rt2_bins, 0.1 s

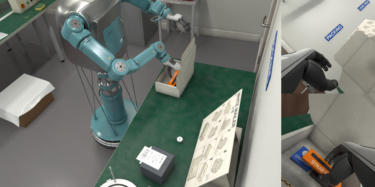R 511 -1 844, 0 0 -100, 100 -6 0, 39, tips 16 17 125, 21 72 126, 4 72 126. L 513 149 1065, 58 -17 -79, -74 28 -61, 39, tips 15 -20 124, 21 -74 125, 4 -73 126. Base. Camera 907 -1127 1880, -36 62 -69, 91 41 -10

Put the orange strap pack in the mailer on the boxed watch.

0 128 127 142 129 127 129 115 128 125 128 128 132 128 128 132 128 133 114 138 126 128 137 151 128 128 128 128 128 128 128 128 128 128 128 128
